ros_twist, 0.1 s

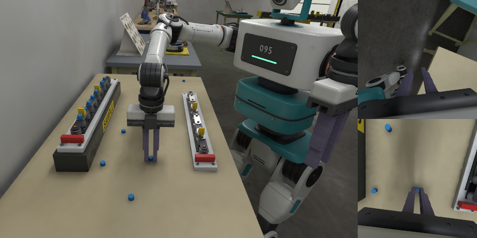R 540 -32 16, 1 0 -100, -87 50 -1, 14. L 354 340 187, 0 0 -100, 100 0 0, 29. Base. Camera 832 528 479, -50 -73 -46, -84 54 5

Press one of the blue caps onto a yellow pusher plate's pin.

right_twist: {linear: {x: -0.098, y: 0.014, z: 0.100}, angular: {x: 0.00, y: 0.00, z: 0.00}}
right_gripper: {position: 0.000}
left_twist: {linear: {x: 0.000, y: 0.000, z: 0.000}, angular: {x: 0.00, y: 0.00, z: 0.00}}
left_gripper: {position: 0.029}
cmd_vel: {linear: {x: 0.000, y: 0.000}, angular: {z: 0.00}}
